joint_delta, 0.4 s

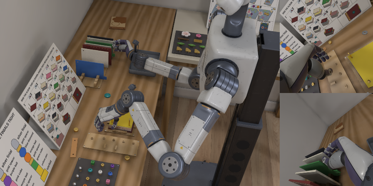R joints 5 0 12 89 -74 -32 158, 618 -420 91, 99 -10 -13, -10 -99 2, 0, tips 16 41 122, 20 55 124, 5 56 124, -13 55 123, -27 55 109. L joints 26 45 -41 122 24 -82 51, 498 201 96, 0 0 -100, -100 0 0, 31, tips 15 -24 125, 21 -70 126, 4 -70 126, -12 -70 122, -28 -72 110. Torso joints 734. Base. Camera 230 1342 1325, 9 -75 -66, -98 -17 6

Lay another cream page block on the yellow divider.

R495503496561582477406500t502518492i500489495m500496498r501495498l500500500 L499501500501500501500499t500500500i500501500m500500500r500500500l500500500 B500500500
